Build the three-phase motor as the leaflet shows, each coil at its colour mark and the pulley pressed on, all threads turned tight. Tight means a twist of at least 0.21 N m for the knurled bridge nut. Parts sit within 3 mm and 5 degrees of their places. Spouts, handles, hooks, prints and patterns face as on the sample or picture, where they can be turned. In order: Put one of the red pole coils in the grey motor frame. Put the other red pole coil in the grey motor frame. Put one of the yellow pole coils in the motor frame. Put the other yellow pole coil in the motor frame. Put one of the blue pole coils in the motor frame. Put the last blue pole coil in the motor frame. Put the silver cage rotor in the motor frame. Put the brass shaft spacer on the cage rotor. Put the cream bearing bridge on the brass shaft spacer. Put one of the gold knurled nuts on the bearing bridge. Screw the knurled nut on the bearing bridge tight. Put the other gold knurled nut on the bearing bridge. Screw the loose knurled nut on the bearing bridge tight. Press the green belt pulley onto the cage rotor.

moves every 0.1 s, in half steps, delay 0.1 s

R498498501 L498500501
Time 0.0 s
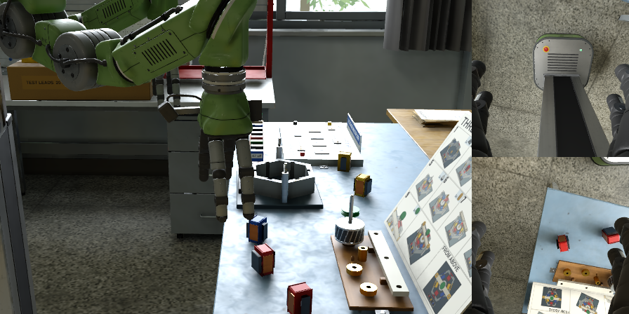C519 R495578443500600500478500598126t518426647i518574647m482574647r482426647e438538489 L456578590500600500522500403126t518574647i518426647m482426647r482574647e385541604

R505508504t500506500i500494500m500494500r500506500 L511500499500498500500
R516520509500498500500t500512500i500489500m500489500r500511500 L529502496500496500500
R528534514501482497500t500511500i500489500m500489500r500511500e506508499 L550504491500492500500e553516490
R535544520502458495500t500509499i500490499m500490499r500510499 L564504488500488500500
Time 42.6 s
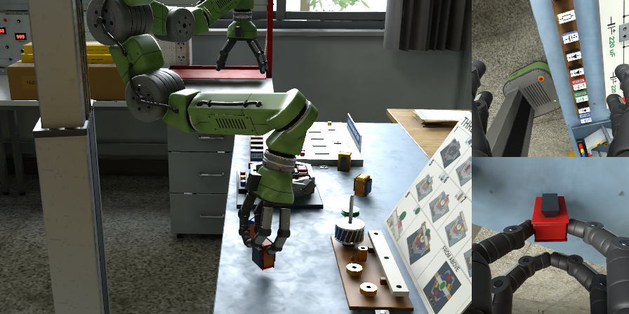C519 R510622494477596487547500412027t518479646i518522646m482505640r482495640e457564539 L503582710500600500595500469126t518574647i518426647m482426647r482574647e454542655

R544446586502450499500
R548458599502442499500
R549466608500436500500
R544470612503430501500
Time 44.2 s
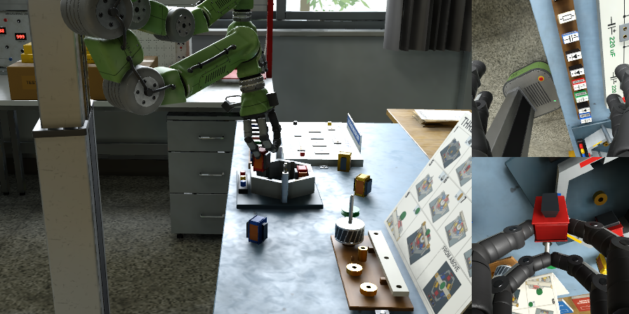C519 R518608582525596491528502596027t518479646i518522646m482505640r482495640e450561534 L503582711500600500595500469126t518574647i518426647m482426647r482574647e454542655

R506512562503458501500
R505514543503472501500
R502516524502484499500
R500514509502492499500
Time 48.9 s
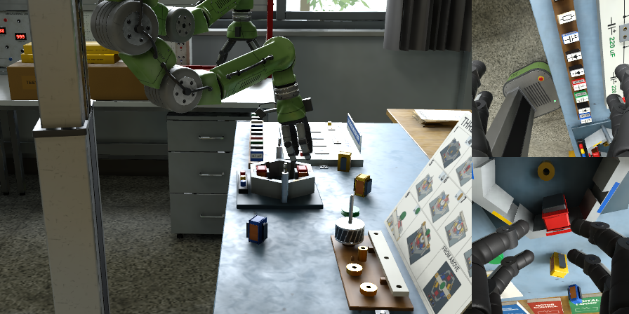C519 R547616594524597493528500596041t518471647i518528646m482527646r482473646e473562553 L503582711500600500595500469126t518574647i518426647m482426647r482574647e454542655

R611506491499536498500m500501500
R599506490499528498500
R579506492501518497500
R558504494501508497500
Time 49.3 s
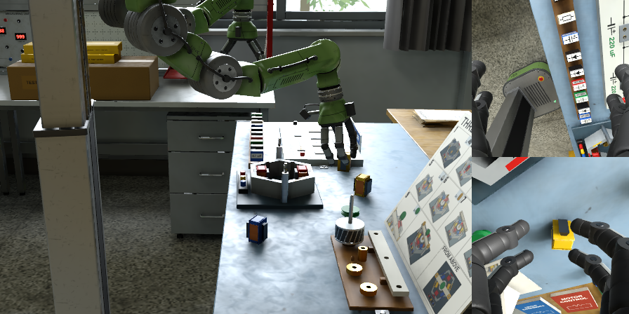C519 R571617591521597487551501586041t518471647i518528646m482528646r482472646e492556561 L503582711500600500595500469126t518574647i518426647m482426647r482574647e454542655

R536502495
R521500498502500499500
R510500497
hold
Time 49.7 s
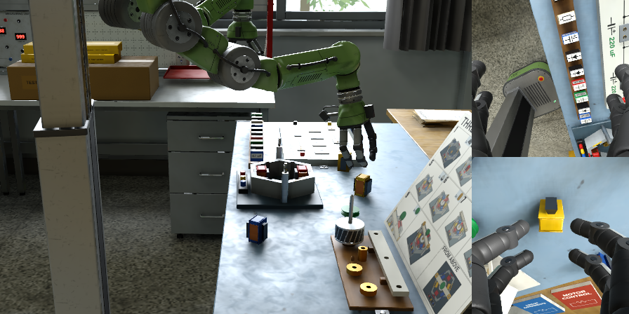C519 R579618591521597487553500585041t518471647i518528646m482528646r482472646e497553562 L503582711500600500595500469126t518574647i518426647m482426647r482574647e454542655

hold
hold
R507512492499504498500
R517528484499506498500
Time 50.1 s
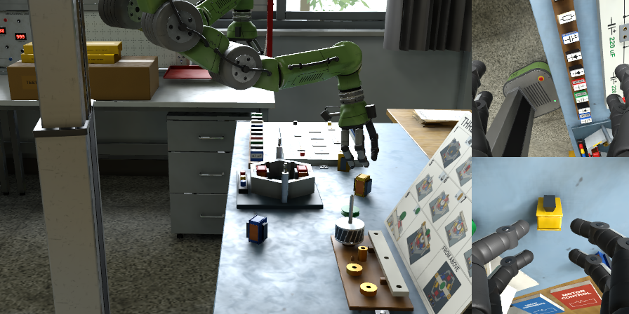C519 R579619590522597486554500584041t518471647i518528646m482528646r482472646e498554562 L502582711500600500595500469126t518574647i518426647m482426647r482574647e454542655

R519536485500506500500
R516538487500504500500
R509530491
R500520496
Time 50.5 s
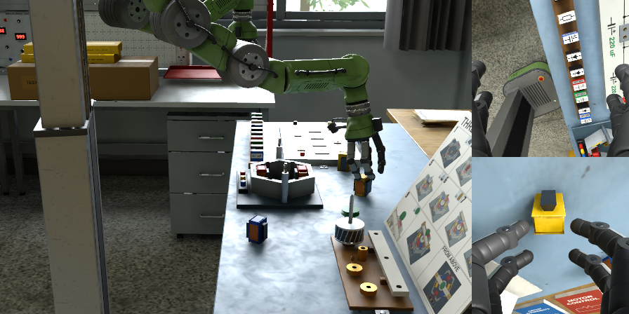C519 R583627588521597485557500582041t518471647i518528646m482528646r482472646e502553563 L503582711500600500595500469126t518574647i518426647m482426647r482574647e454542655

hold
R496500497
hold
hold
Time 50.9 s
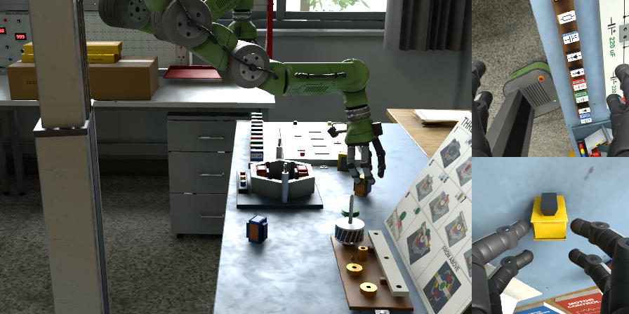C519 R583628588521597485557500582041t518471647i518528646m482528646r482472646e502553563 L503582711500600500595500469126t518574647i518426647m482426647r482574647e454542655

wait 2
Rt500505500i500495500m500495500r500505500
Rt500511500i500489500m500490500r500510500
Rt500503499i500495499m500495499r500505499
Rt500511496i500484495m500484495r500516495
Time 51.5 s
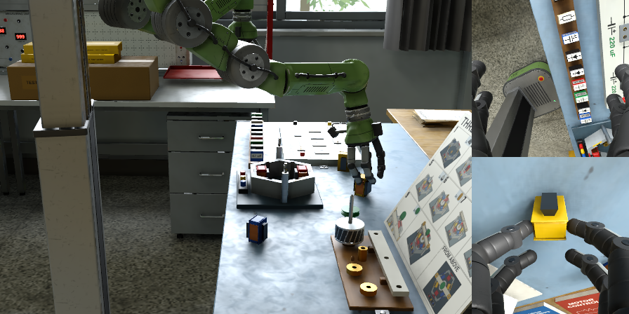C519 R583628588521597485557500582031t518477647i518524647m482521646r482479646e502553563 L503582711500600500595500469126t518574647i518426647m482426647r482574647e454542655

Rt500521491i500470486m500473487r500527487
Rt500527488i500463481m500467483r500532483
Rm500479488r500521488
Rt500528487i500461480m500480490r500520490
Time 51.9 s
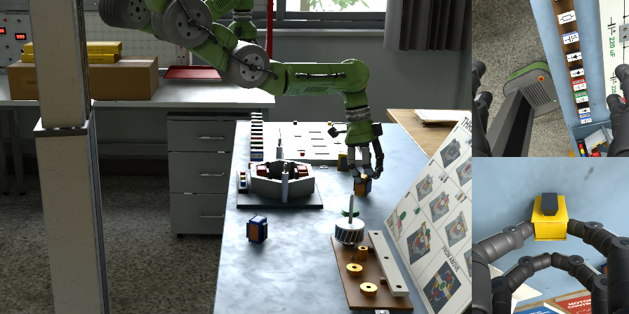C519 R583629588521597485557500582027t518479646i518522646m482505641r482495641e502553563 L503582711500600500595500469126t518574647i518426647m482426647r482574647e454542655

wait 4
R499496498
hold
hold
R496472497
R492448502500502500500
R473430517500508500500
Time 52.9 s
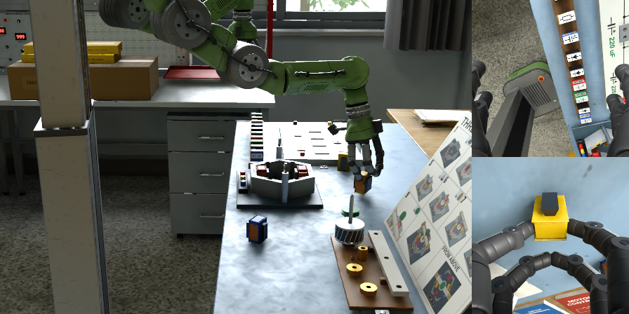C519 R583623588522596485557500582027t518479646i518522646m482505641r482495641e500553562 L503582711500600500595500469126t518574647i518426647m482426647r482574647e454542655

R446424535500514500500
R425432554500520500500
R409450562501524502500
R395464558501528502500
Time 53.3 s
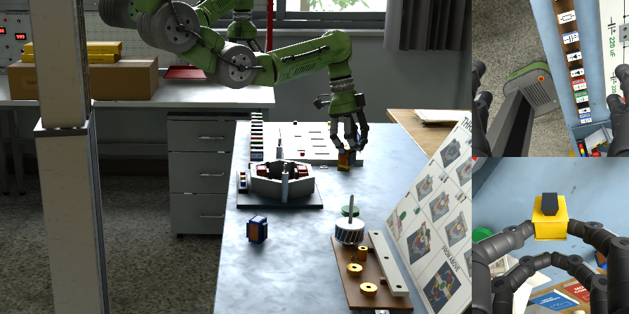C519 R568610599520596483567499574027t518479646i518522646m482505641r482495641e492554565 L502582711500600500595500469126t518574647i518426647m482426647r482574647e454542655

R387474547498530501500
R380482526498528501500
R377490507501528502500
R384500494501524502500
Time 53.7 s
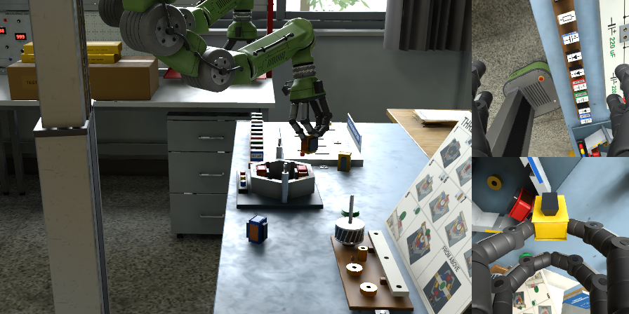C519 R542606605516596479581499558027t518479646i518522646m482505641r482495641e479557563 L503582711500600500595500469126t518574647i518426647m482426647r482574647e454542655

R396508488499518503500
R421518488499510503500e460504472 Le501502502
R448526492499506503500
R472526495
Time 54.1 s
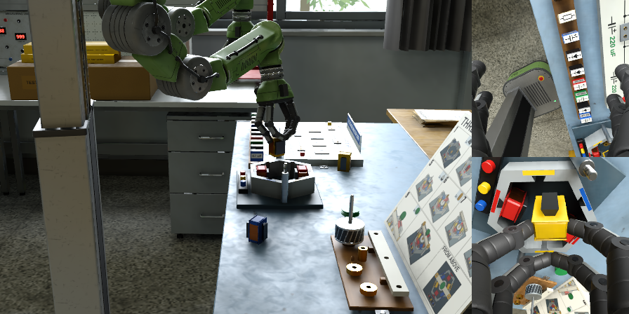C519 R525609603514596477586500550027t518479646i518522646m482505641r482495641e469559557 L502581711500600500595500469126t518574647i518426647m482426647r482574647e454542655

R489522497
R499510498
hold
hold
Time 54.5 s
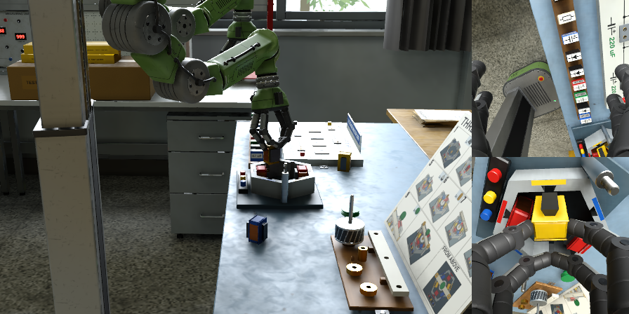C519 R524613603513596477587501550027t518479646i518522646m482505641r482495641e469560557 L503582711500600500595500469126t518574647i518426647m482426647r482574647e454542655

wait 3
R499498498
hold
hold
R496498497
hold
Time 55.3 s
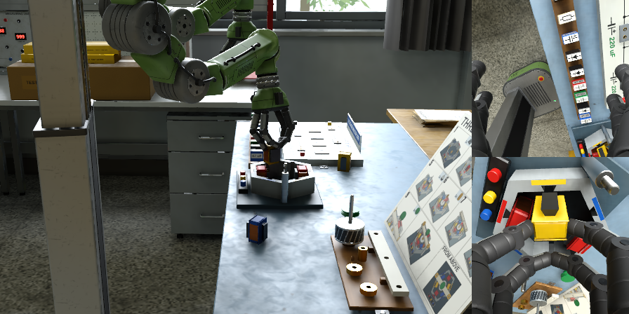C519 R524613603513596477587501550027t518479646i518522646m482505641r482495641e469561557 L503582711500600500595500469126t518574647i518426647m482426647r482574647e454542655

hold
R499500498502498499500
R497504499
R496506497
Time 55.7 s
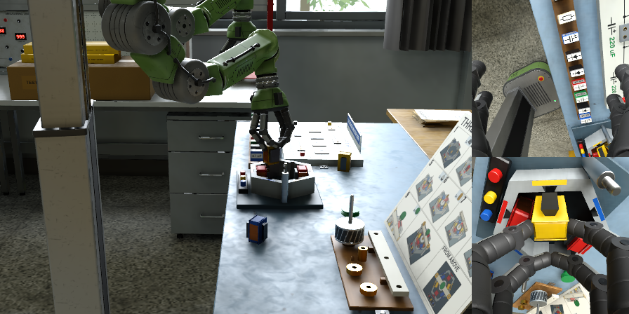C519 R524613603513597478586500551027t518479646i518522646m482505641r482495641e468561556 L503582711500600500595500469126t518574647i518426647m482426647r482574647e454542655

R496504497
R497504499
R496506502
R498508501
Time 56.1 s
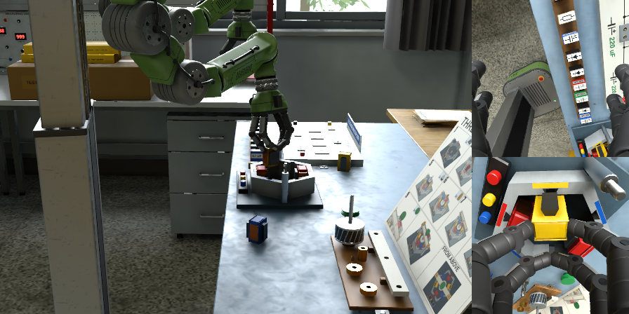C519 R524615603513597478586500551027t518479646i518522646m482505641r482495641e468562556 L503582711500600500595500469126t518574647i518426647m482426647r482574647e454542655

R497508499
R498508496
R498508496
R499508498
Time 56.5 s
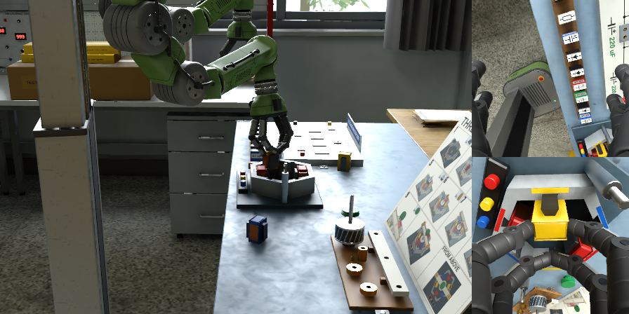C519 R523617603513596477586500551027t518479646i518522646m482505641r482495641e468562556 L503582711500600500595500469126t518574647i518426647m482426647r482574647e454542655

R499508498
R499508498
R497508499
R497508499
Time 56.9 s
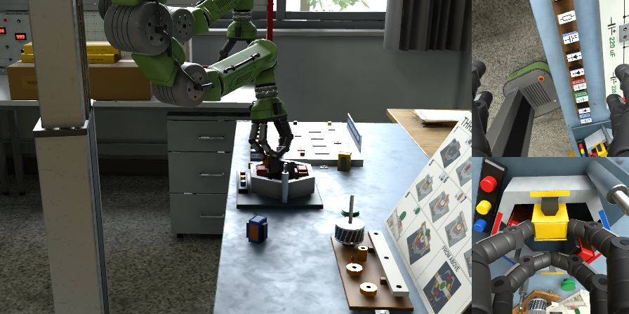C519 R524620603513597477586500551027t518479646i518522646m482505641r482495641e468563556 L503582711500600500595500469126t518574647i518426647m482426647r482574647e454542655

R498508496
R498508496t500527488i500460479m500480488r500520488
R499508498
R499508498
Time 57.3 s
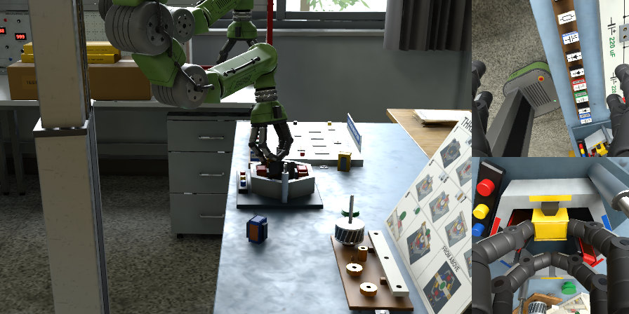C519 R523622603513597477586500551027t518479646i518522646m482505641r482495641e468564556 L503582711500600500595500469126t518574647i518426647m482426647r482574647e454542655

R497508499
R497508499
R499506498
R499502498
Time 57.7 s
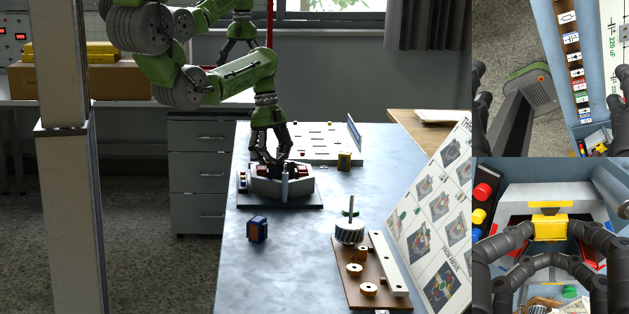C519 R523625603513597477586500551027t518479646i518522646m482505641r482495641e468564556 L503582711500600500595500469126t518574647i518426647m482426647r482574647e454542655

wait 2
R498500496t500514495i500478492m500489495r500511495
R498498496t499500500i500499500m500499500r500501500
Rt500499500i500501500m500501500r500499500
R499496498t500499500i500501500m500501500r500499500
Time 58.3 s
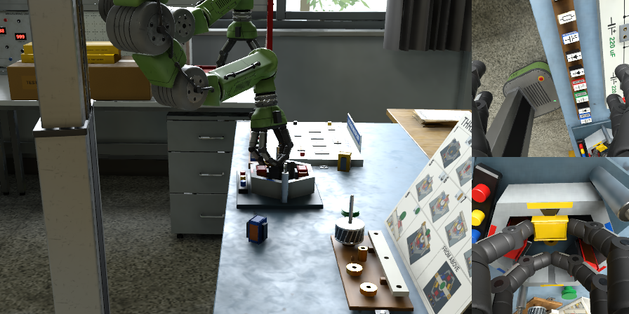C519 R523625603513597478586500551031t518477646i518524646m482507642r482494642e468564556 L503582711500600500595500469126t518574647i518426647m482426647r482574647e454542655

R499488498t500499500i500501500m500501500r500499500
R499480498t500498500i500502500m500502500r500498500
R499466498t500494500i500506500m500513502r500487502
R497452499t500494500i500505500m500517504r500483504
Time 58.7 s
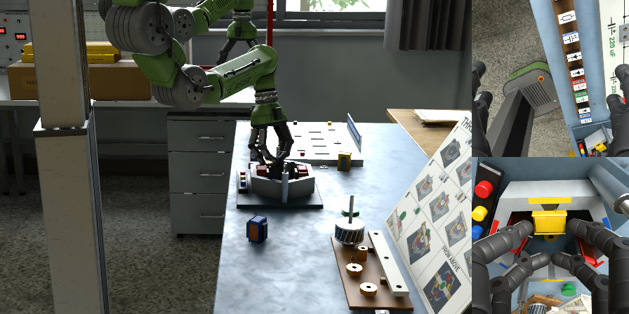C519 R524621603513597478586500551037t518473646i518526646m482511642r482490642e468563556 L503582711500600500595500469126t518574647i518426647m482426647r482574647e454542655

R498434496t500497500i500502500m500516504r500484504
R498422496t500501500r500490502
R499430498m500505501r500494501
R499446498
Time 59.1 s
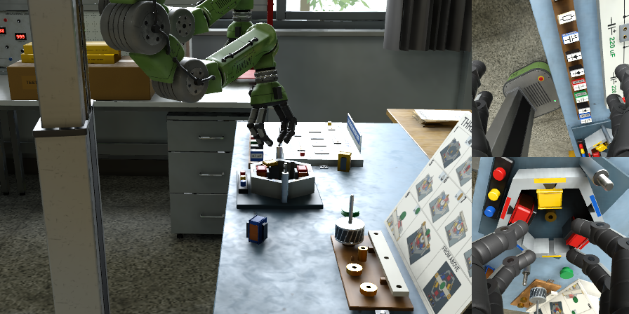C519 R523606603514597478586499551042t518471646i518529646m482526646r482474646e469559557 L503582711500600500595500469126t518574647i518426647m482426647r482574647e454542655

R499462498m500502500
R499476498
R499488498
R498496496
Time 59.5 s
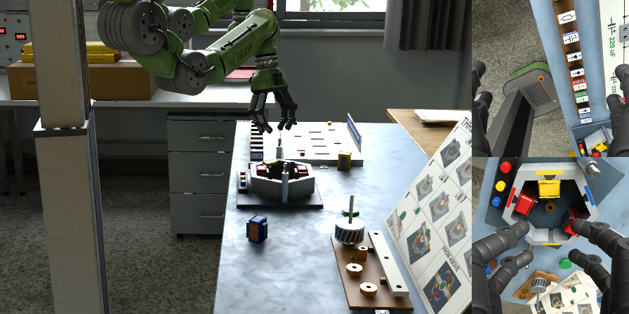C519 R523600603513597478586500551041t518472646i518529646m482528646r482472646e469556557 L503582711500600500595500469126t518574647i518426647m482426647r482574647e454542655

R498498496499500498500
hold
hold
hold
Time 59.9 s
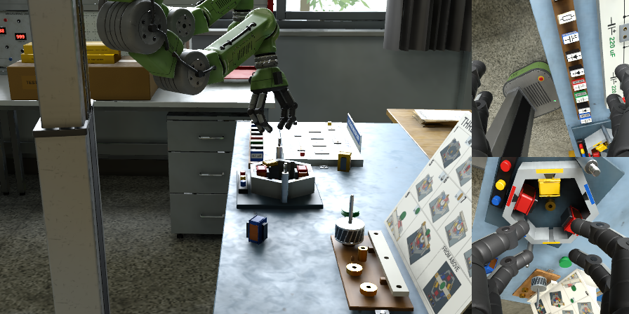C519 R523600603514596477586499551041t518472646i518529646m482528646r482472646e469556557 L503582711500600500595500469126t518574647i518426647m482426647r482574647e454542655

B506501500
B516503500
B528505500
B538507500
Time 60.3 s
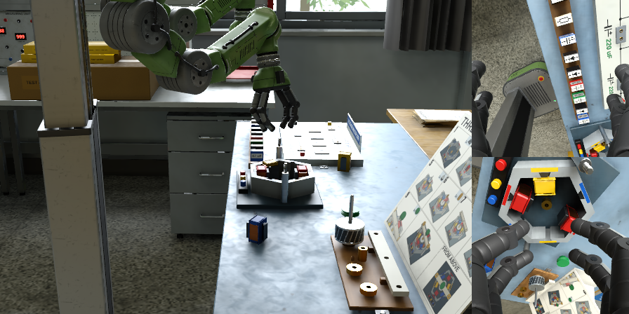C519 R528599605515596478586499551041t518472646i518529646m482528646r482472646e475556560 L507581712501600500595499469126t518574647i518426647m482426647r482574647e460542658

B545508499
B549509499
B550509500
B548509500
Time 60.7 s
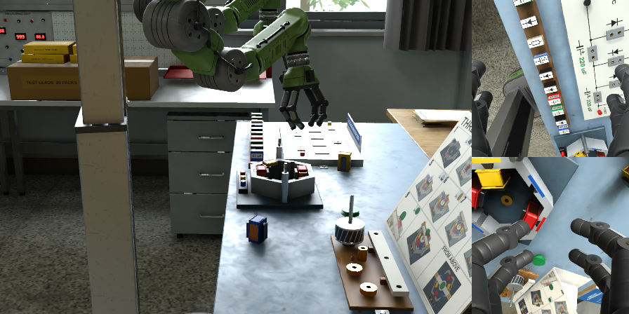C519 R550600613514596477586500551041t518472646i518529646m482528646r482472646e495556567 L529582721500600500595500469126t518574647i518426647m482426647r482574647e480542665

B543508500
B537507499
B527505499
B516503500
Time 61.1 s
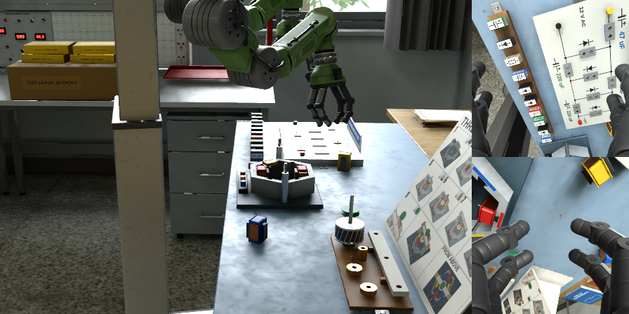C519 R566600619514596477586500551041t518472646i518529646m482528646r482472646e510556573 L545582726500600500595500469126t518574647i518426647m482426647r482574647e495542671

hold
hold
hold
hold
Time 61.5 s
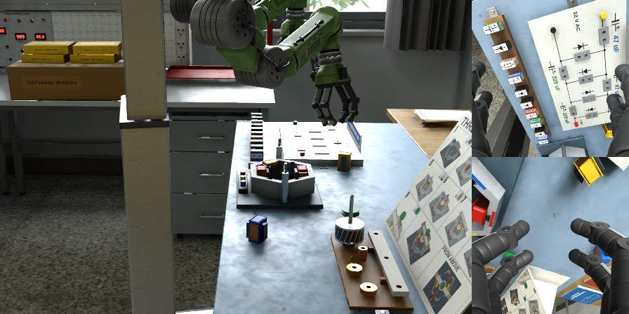C519 R565600619514596477586499551041t518472646i518529646m482528646r482472646e511556573 L545581727500600500595500469126t518574647i518426647m482426647r482574647e496542671

hold
hold
hold
hold
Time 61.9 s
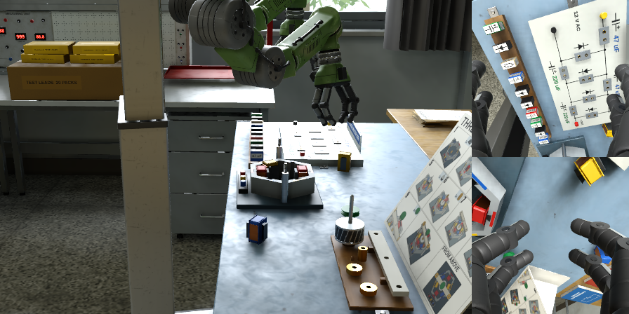C519 R567600619514596477586500551041t518472646i518529646m482528646r482472646e512556574 L546582727500600500595500469126t518574647i518426647m482426647r482574647e497542671

hold
R500506504500490500500
R506514511500474500500
R507514512499448498500
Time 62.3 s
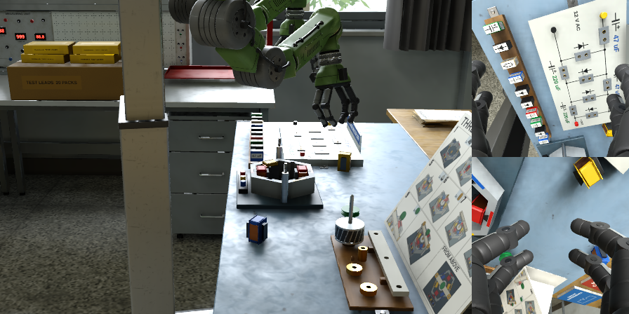C519 R567602621516596478581500558041t518472646i518529646m482528646r482472646e512557574 L545582727500600500595500469126t518574647i518426647m482426647r482574647e497542671

R506512511499424498500 L502500499
R504512507499412498500
R503510505501406497500
R502508504501404497500
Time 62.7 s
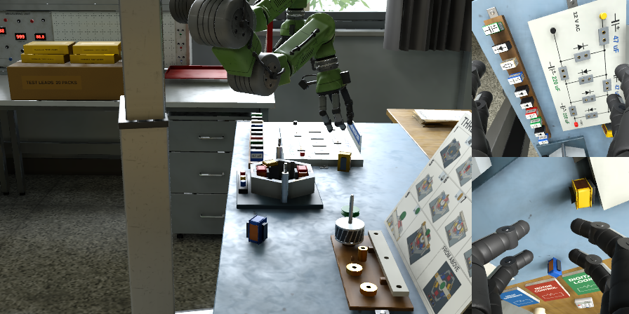C519 R569604624527596492530500595041t518472646i518529646m482528646r482472646e507560568 L546582727500600500595500469126t518574647i518426647m482426647r482574647e497542671

R502508504500404496500
R502508504500402496500
R505508504501402497500
R506508503501404497500
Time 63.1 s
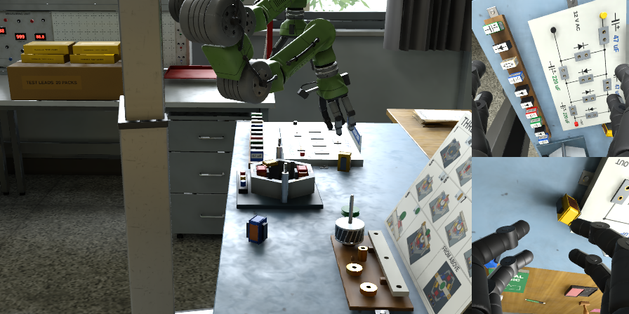C519 R570606625527595513458500591041t518472646i518529646m482528646r482472646e503562561 L546582727500600500595500469126t518574647i518426647m482426647r482574647e497542672

R505508502501404497500
R504508503502404499500
R505506504504402498500e517488507 Le500502500
R506506503504402498500
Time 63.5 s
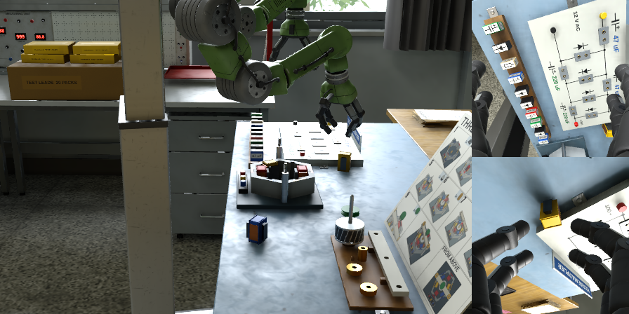C519 R571608627512595529408500540041t518472646i518529646m482528646r482472646e504561561 L546582727500600500595500469126t518574647i518426647m482426647r482574647e497542672

R506506503502404499500
R506506506502404499500
R506506508504402498500
R506506508502402499500
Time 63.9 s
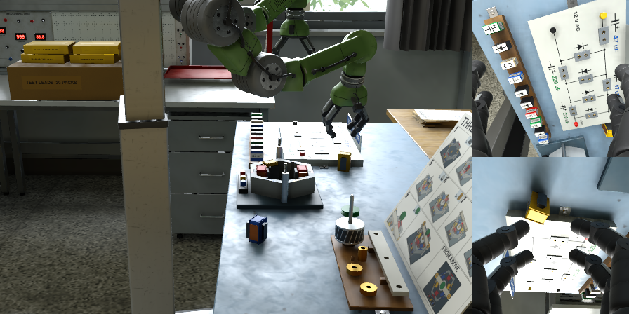C519 R572610629489594532405500468041t518472646i518529646m482528646r482472646e514558566 L546582727500600500595500469126t518574647i518426647m482426647r482574647e497542672

R506506508503402501500
R506506508503402501500
R505506509503402501500
R503506510501402502500
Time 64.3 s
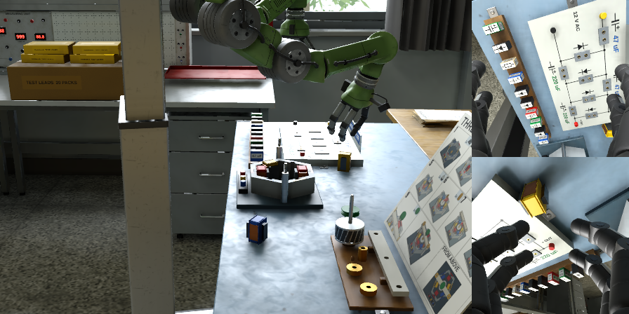C519 R573612631469593517452500412041t518472646i518529646m482528646r482472646e529550576 L546582727500600500595500469126t518574647i518426647m482426647r482574647e497542671

R505506509500404500500
R503506510500402500500
R503508510501402502500
R504508512501404502500
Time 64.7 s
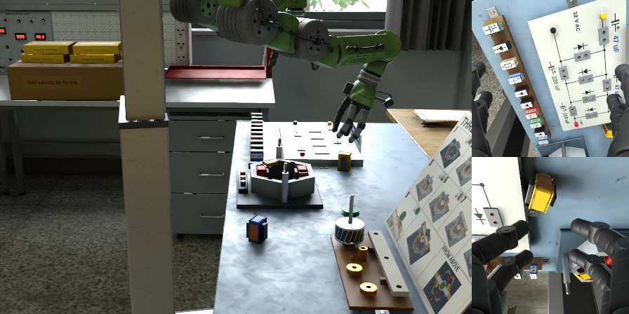C519 R574614633464593491523500403041t518472646i518529646m482528646r482472646e538540589 L546582727500600500595500469126t518574647i518426647m482426647r482574647e497542671

R501510511500406500500e513474554
R501508511500414500500e501490545
R500508509498426501500e497494536
R501506506500442500500e495492528
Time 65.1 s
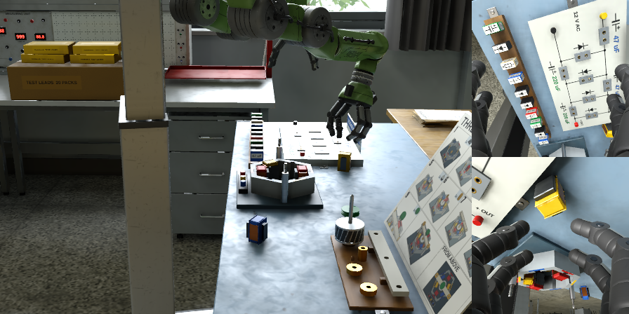C519 R575616635475592470577500436041t518472646i518529646m482528646r482472646e539536599 L546582727500600500595500469126t518574647i518426647m482426647r482574647e497543671

R501506506500456500500
R505508509500476500500
R505510509500492500500
R503506505
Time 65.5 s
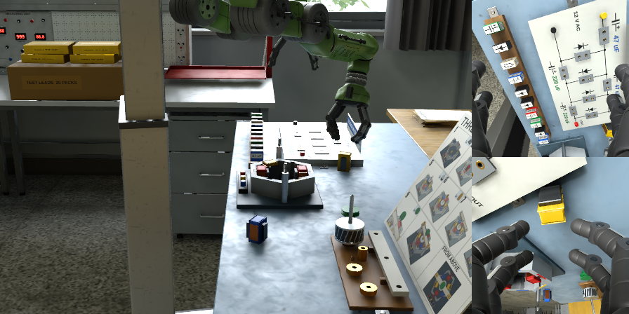C519 R576618637482592465589500454041t518472646i518529646m482528646r482472646e540534604 L546582727500600500595500469126t518574647i518426647m482426647r482574647e497542671

Re495518496
Re494518494
hold
hold
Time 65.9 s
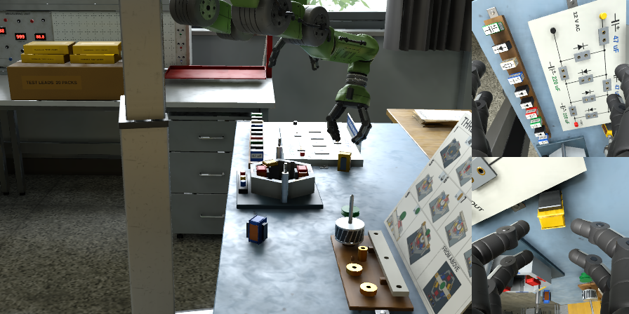C519 R576618637482592465589500454041t518472646i518529646m482528646r482472646e539537603 L546582727500600500595500469126t518574647i518426647m482426647r482574647e497543671

R494510485500490500500
R490524473499480498500
R488534470499480498500
R491536475500486500500
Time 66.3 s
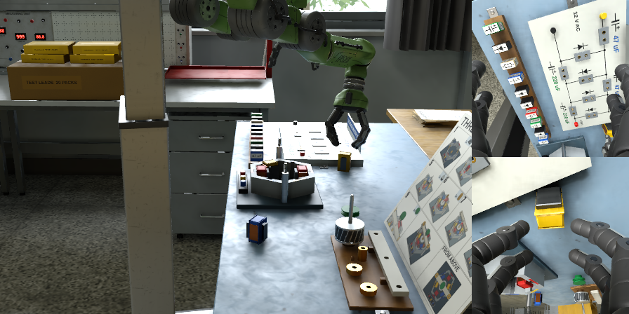C519 R575623633486592463593499464041t518472646i518529646m482528646r482472646e536540600 L546582727500600500595500469126t518574647i518426647m482426647r482574647e497543672

R496530484
R499520494502498499500
R499510498
hold
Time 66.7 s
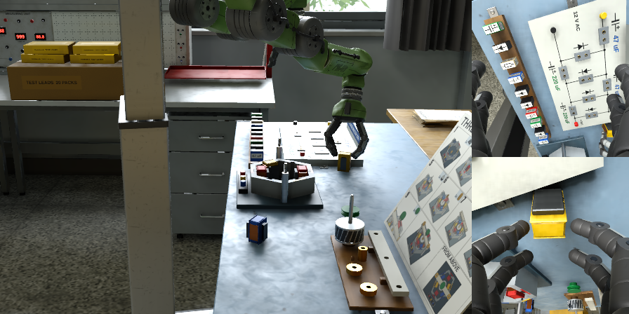C519 R575628631487592463594500467041t518472646i518529646m482528646r482472646e536543599 L546582727500600500595500469126t518574647i518426647m482426647r482574647e497543672

hold
hold
Rt500502500i500498500m500498500r500502500
Rt500508500i500492500m500492500r500508500
Rt500506500i500495500m500495500r500505500
